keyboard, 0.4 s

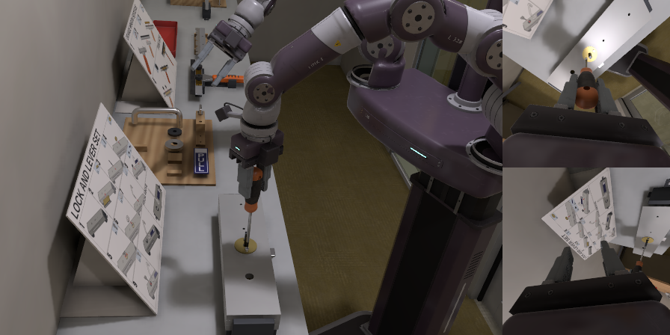R -63 540 1181, -53 66 -53, 82 55 -13, 52. L 57 627 857, 1 100 0, 78 -1 63, 33. Base. Camera 879, 5 56 83, 100 -8 0

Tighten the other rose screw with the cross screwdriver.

L> d1 f7 s1 x10
